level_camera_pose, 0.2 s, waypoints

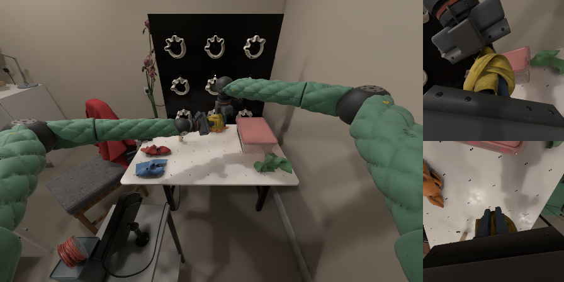R 65 437 743, 0 100 0, 42 0 -91, 10. L 41 415 732, 90 9 42, 27 64 -72, 5. Base. Head 2 36. Camera 637, 0 60 80, 100 0 0
R516609436500600500542500409010 L510604433590509542527564428005 B500500500 E500500

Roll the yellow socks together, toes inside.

R516609436500600500542499409025 L511604433590509542527564428006
